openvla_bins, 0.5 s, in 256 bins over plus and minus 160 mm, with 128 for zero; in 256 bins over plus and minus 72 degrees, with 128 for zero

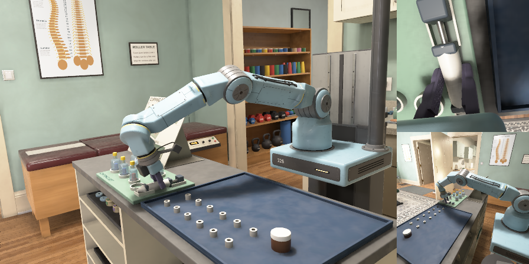R -116 164 999, 34 87 36, 56 12 -82, 26. Base. Camera 373, -6 -98 -18

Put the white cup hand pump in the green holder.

128 128 128 128 128 128 145 128 128 128
